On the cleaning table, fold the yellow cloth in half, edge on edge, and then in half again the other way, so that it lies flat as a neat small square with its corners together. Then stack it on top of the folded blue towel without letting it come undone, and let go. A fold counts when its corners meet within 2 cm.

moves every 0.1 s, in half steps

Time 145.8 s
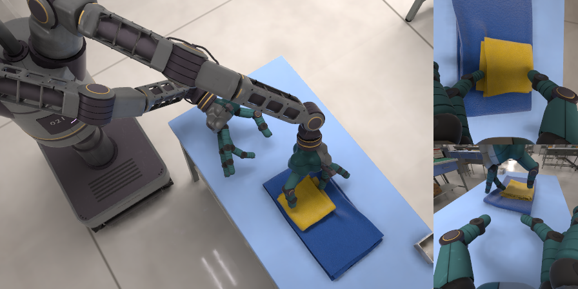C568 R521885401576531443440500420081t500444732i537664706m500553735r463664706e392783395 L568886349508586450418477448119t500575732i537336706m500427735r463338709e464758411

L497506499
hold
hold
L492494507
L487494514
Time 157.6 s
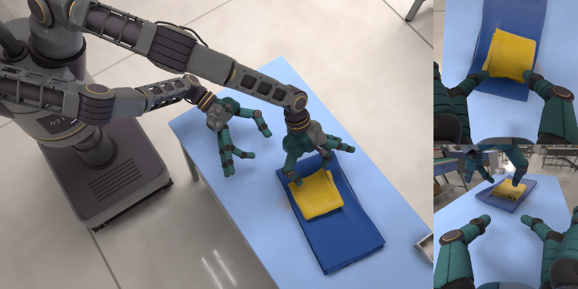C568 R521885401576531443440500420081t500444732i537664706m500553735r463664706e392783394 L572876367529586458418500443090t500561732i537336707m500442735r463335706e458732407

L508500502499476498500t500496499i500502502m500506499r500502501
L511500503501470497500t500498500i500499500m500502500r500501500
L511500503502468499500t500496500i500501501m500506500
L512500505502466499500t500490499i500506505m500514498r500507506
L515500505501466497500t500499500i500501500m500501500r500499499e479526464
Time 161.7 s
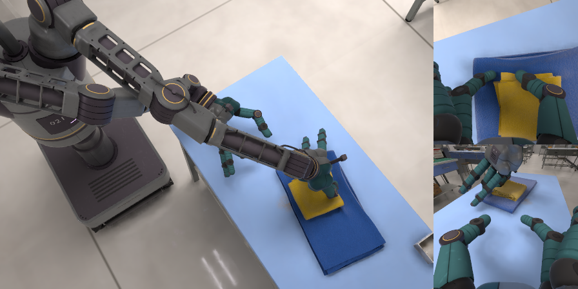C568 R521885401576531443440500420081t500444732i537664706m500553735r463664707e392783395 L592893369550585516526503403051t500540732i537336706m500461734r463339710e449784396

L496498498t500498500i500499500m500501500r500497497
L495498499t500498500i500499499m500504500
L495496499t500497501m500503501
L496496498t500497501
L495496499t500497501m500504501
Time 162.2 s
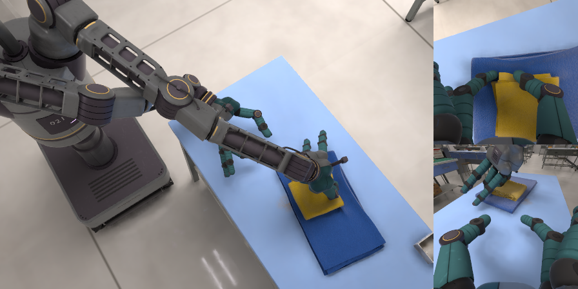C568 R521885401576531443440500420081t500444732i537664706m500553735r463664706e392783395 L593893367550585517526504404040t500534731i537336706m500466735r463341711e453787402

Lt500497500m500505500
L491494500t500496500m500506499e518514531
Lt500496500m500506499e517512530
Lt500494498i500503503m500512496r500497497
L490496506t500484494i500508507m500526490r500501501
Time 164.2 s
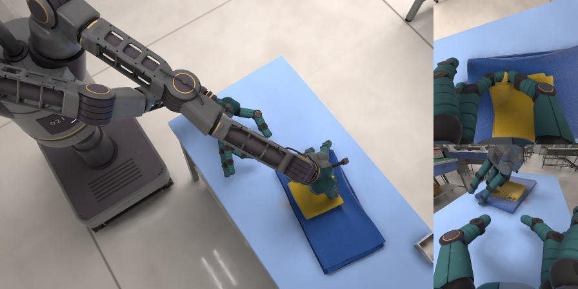C568 R521885401576531443440500420081t500444732i537664706m500553735r463664707e392783395 L593893366550585516526503403000t500517730i537370730m500489731r463369729e456788407

Li500504501m500530484r500505502
Li500503501
hold
hold
L490486506e494488485
L484476504e476466449
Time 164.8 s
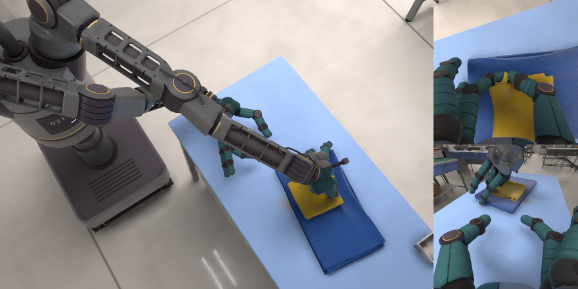C568 R521885401576531443440500420081t500444732i537664706m500553735r463664706e392783395 L593893366550585517526503403000t500517730i537375732m500489731r463375732e456788406

L477468499e463450431
L469464495502500499500
L475464500
R497496502 L478466499
R498496501 L477468497
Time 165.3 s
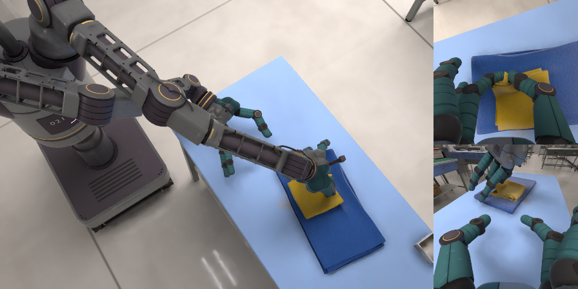C568 R521885401576531442439500420081t500444732i537664706m500553735r463664707e392783395 L589887366551585515525503403000t500517730i537375732m500489731r463375732e446773389

L476472495
L476472495
L477472497
L479472496
L480476498
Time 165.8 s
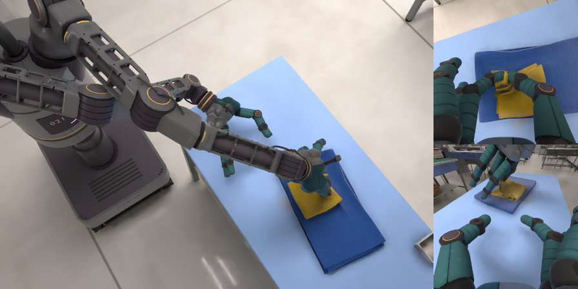C568 R521885401576531442439500420081t500444732i537664706m500553735r463664706e392783395 L584881364551585516525503403000t500517730i537375732m500489731r463375732e440766382

L483482498
hold
L496492500
hold
hold
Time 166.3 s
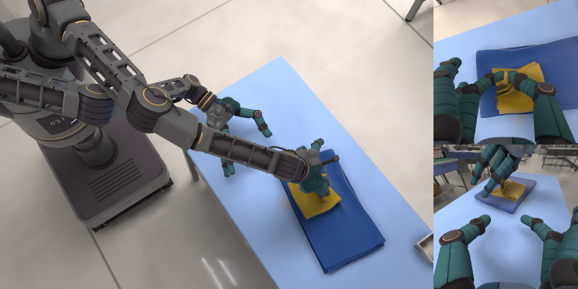C568 R521885401576531443440500420081t500444732i537664706m500553735r463664706e392783395 L582880363551585516525503403000t500517730i537375732m500489731r463375732e438764380

hold
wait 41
R497494502
Re502508499 Le506516506
R497494499e501512495 Le505520504
Re500514493 Le505522504
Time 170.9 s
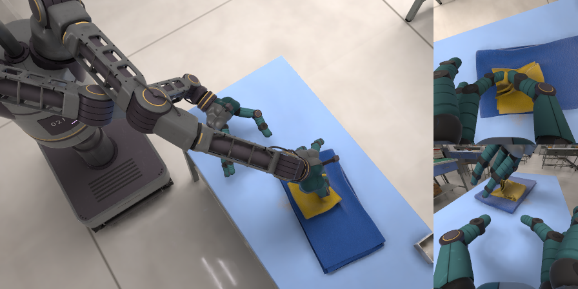C568 R521885401576531443440500420081t500444732i537664706m500553735r463664706e392784394 L582880363550585516526503403000t500517729i537375732m500489731r463375732e438765380

Re501512497 Le506518503
R498496501
hold
hold
hold
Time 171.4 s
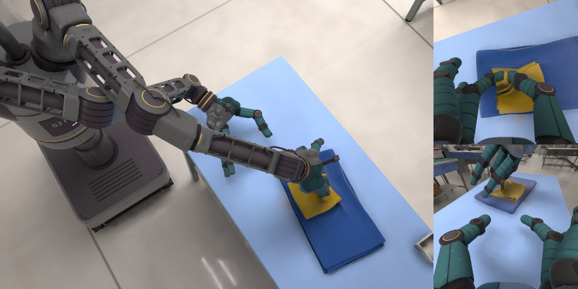C568 R521885401576531443440500420081t500444732i537664706m500553735r463664706e392784393 L582879363550585516526504403000t500517729i537375732m500489731r463375732e437765379

hold
hold
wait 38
Le511504512
Le515498514
L497496502e516498516
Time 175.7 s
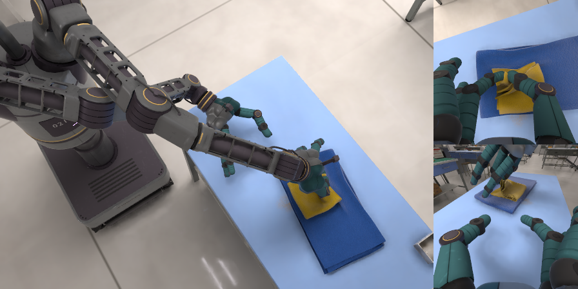C568 R521885401576531443440500420081t500444732i537664706m500553735r463664706e392785393 L582880363551585516525503403000t500517729i537375732m500489731r463375732e438764380

L503502505503502501500e522514522
L514508508504504500500
L519514510504504500500
L519516510503504498500
L518516508504504495500
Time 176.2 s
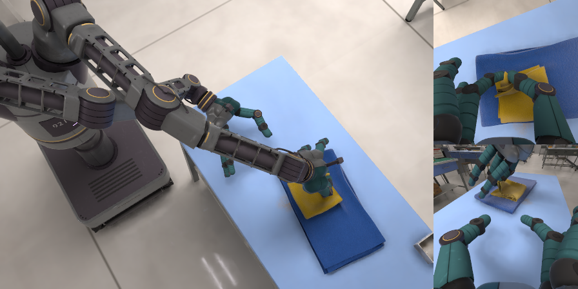C568 R521885401576531443440500420081t500444732i537664706m500553735r463664706e392785392 L587884365551584519523508403000t500517729i537375732m500489731r463375732e443769384

L517518509
L514520508501502497500
L514522508
L510520506499502498500
L504518507
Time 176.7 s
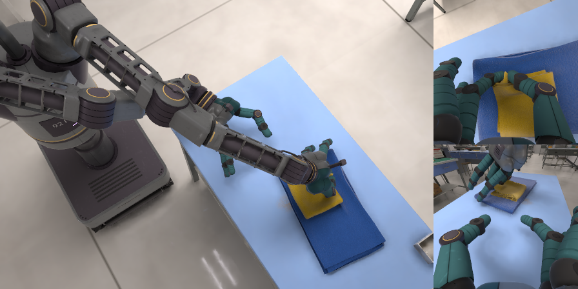C568 R521885401576531443440500420081t500444732i537664706m500553735r463664706e392785392 L591890367552583520522509403000t500517729i537375732m500489731r463375732e448779391

L498510504
L489502501
L483498498
R496496500 L483496498
L484496500
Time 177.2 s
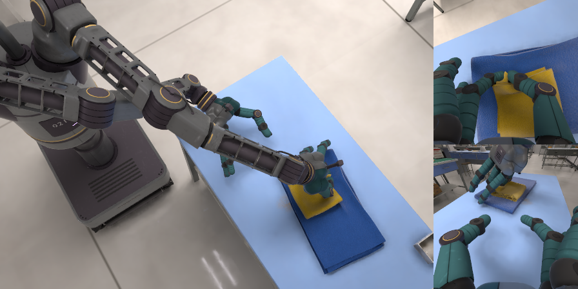C568 R521885401576531443440500420081t500444732i537664706m500553735r463664706e392785392 L589892367553583519522508403000t500517729i537375732m500489731r463375732e446779389

L486496499
L486494499
L486494499
L488494500
L491496500
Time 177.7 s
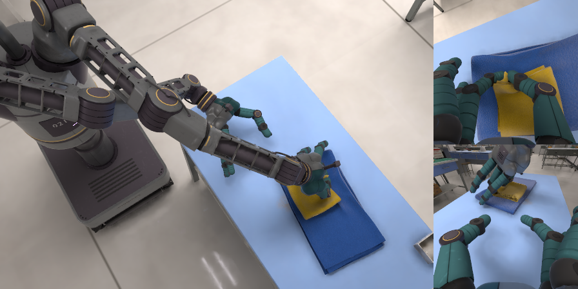C568 R521885401576531442440500420081t500444732i537664706m500553735r463664706e392785392 L587892366553583519522508403000t500517729i537375732m500489731r463375732e443776386

R498496501
hold
hold
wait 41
L492492507t500482492i500496498m500526487r500495498
L491488512t500493497i500481490m500511496r500479489
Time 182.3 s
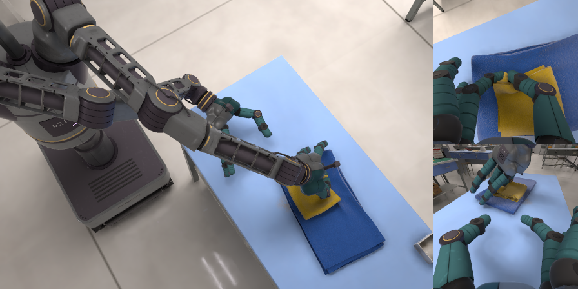C568 R521885401576531442440500420081t500444732i537664706m500553735r463664706e392785392 L586892366553583519522508403000t500517729i537375732m500489731r463375731e443776386

L491488512t500506501i500470482m500492502r500475486
L493492511t500507502i500473483m500489503r500472482
L493494511t500514503i500480486m500482504r500478484
L494494513t500509502i500487490m500491502
L495492512t500513501m500492501
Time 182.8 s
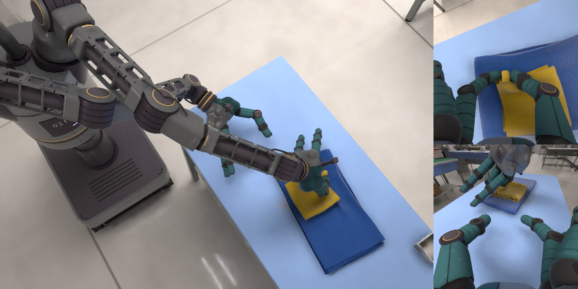C568 R521885401576531442440500420081t500444732i537664706m500553735r463664707e392785393 L585891369553583519522508403025t500528732i537338709m500474735r463337708e441772384

L496490514t500509501m500498500
L496488514t500513500m500493500
L495486512t500508500m500497500
L497482511t500511500m500492500
L500478507t500507500m500496500
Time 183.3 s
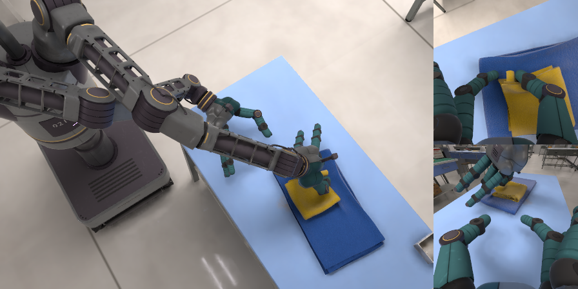C568 R521885401576531442440500420081t500444732i537664706m500553735r463664706e392785393 L585889372553583519521508403045t500541732i537336707m500468735r463336707e441769383

L502472508t500510500m500491500
L506468506t500506500m500490500
L507464505t500502500m500491500
L506464503
L499466503
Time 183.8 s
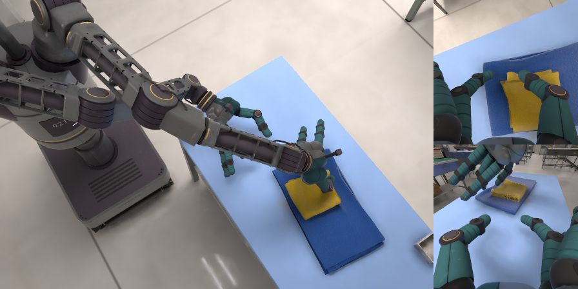C568 R521885401576531442440500420081t500444732i537664706m500553735r463664706e392785392 L587882373553583519522509403065t500549732i537336707m500455735r463336707e442764383

L489472501
L488484500
hold
L498494501
hold
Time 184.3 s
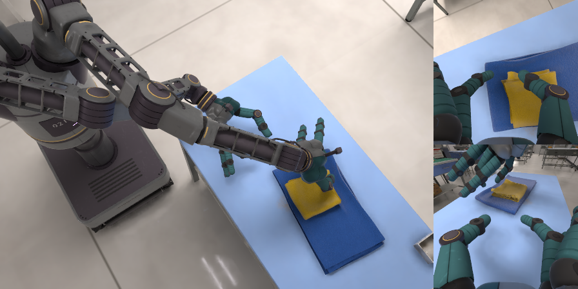C568 R521885401576531443440500420081t500444732i537664706m500553735r463664707e392785393 L586879374553583519522509403066t500549732i537336707m500455735r463336707e441761382

hold
L496494500
hold
L497494499
hold
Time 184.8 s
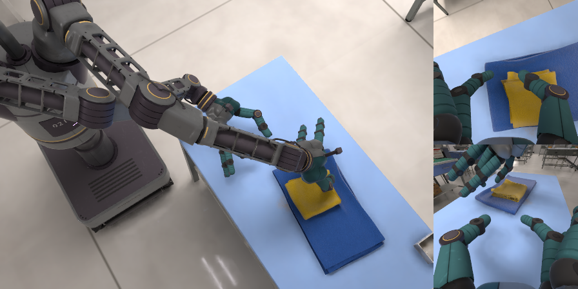C568 R521885401576531443440500420081t500444732i537664706m500553735r463664707e392785392 L586879373553583519522509403066t500549732i537336707m500455735r463336707e441761382

hold
hold
L501508497497500499500t500494500m500505500
L505522493495500499500t500491500m500508500
L508534491495500499500m500506500
L508536491495500499500t500492498i500502502m500511497r500502501
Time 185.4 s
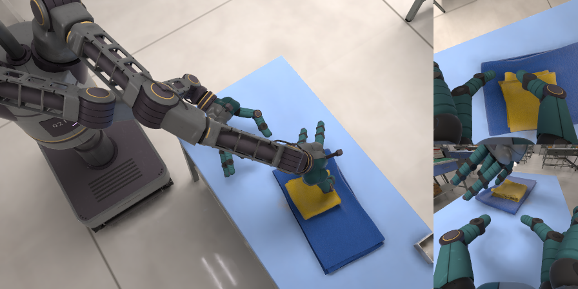C568 R521885401576531443440500420081t500444732i537664706m500553735r463664706e392785392 L588884372553583518522506403052t500542732i537336707m500461735r463336707e443766384

L505530493496502498500t500497500i500500499m500502500r500500499
L501524497496502498500t500499500r500499499
L497520499t500490498i500502501m500513497r500503503
L497516499t500498500i500498499m500501500r500499500
L497510499t500496501m500503501
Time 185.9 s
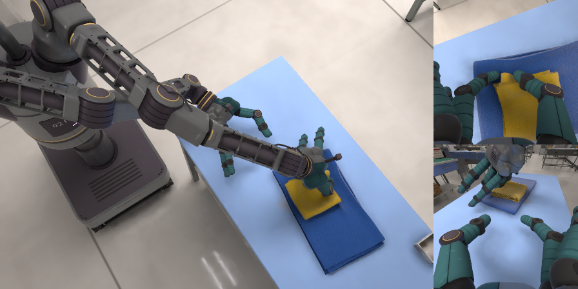C568 R521885401576531443440500420081t500444732i537664706m500553735r463664706e392785392 L589892370554583516522504403034t500534731i537337707m500472732r463338709e445773387

L497504499t500498500i500501501m500502500r500500499
L498498497t500489497i500506505m500518495r500505504
L497496495t500478492i500508507m500533487r500510508
L500496496t500475491i500509507m500535485r500510508
L500496496t500479492i500509507m500525489r500510508
